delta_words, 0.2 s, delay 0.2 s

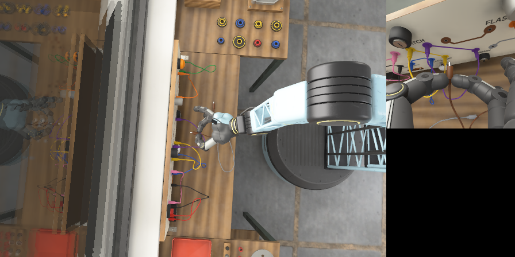R 28 1274 93, -71 70 -8, 19 30 93, 4, tips 0 -16 159, 30 95 176, 0 11 161, -30 94 176. Base. Camera 1467, 1 100 9, 100 -1 0

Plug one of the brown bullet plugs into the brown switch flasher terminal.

R left 30 down 17 near 5 tipnear 7 ccw 3 tipright 10 close 4t500519486i500500500m500470477r500499501 B500500500
